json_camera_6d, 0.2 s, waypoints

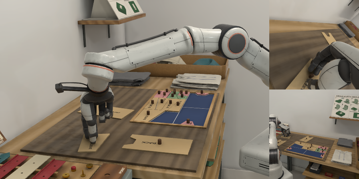R -141 152 1191, 3 96 27, -21 -26 94, 20, tips 21 46 176, 34 87 178, 9 87 178, -14 57 93, -30 56 85. Base. Camera 503, -3 -96 -27
{"arm": {"position": [-0.141, 0.152, 1.191], "rotation": [-0.977, 0.083, -0.195, -0.210, -0.263, 0.942], "gripper": 0.020, "thumb": [0.021, 0.046, 0.176], "index": [0.034, 0.087, 0.178], "middle": [0.009, 0.087, 0.178], "ring": [-0.014, 0.057, 0.093], "little": [-0.030, 0.056, 0.085]}, "base": [0.000, 0.000, 0.000]}

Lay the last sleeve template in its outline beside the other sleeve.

{"arm": {"position": [-0.141, 0.152, 1.191], "rotation": [-0.977, 0.083, -0.195, -0.210, -0.263, 0.942], "gripper": 0.018, "thumb": [0.021, 0.048, 0.176], "index": [0.034, 0.085, 0.178], "middle": [0.009, 0.084, 0.178], "ring": [-0.014, 0.057, 0.093], "little": [-0.031, 0.056, 0.084]}, "base": [0.000, 0.000, 0.000]}
